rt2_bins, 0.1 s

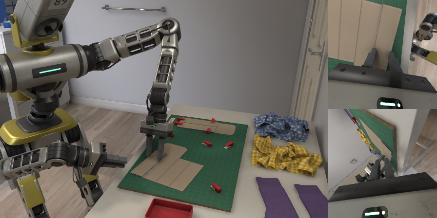R 378 89 59, 33 87 -35, -47 -17 -87, 13. L 372 234 29, 17 -27 -95, -94 -32 -8, 36. Base. Camera 1141 -407 638, -69 61 -39, 67 75 0

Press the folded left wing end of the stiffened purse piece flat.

0 128 128 128 128 128 128 224 128 128 128 126 134 128 171 128 128 128
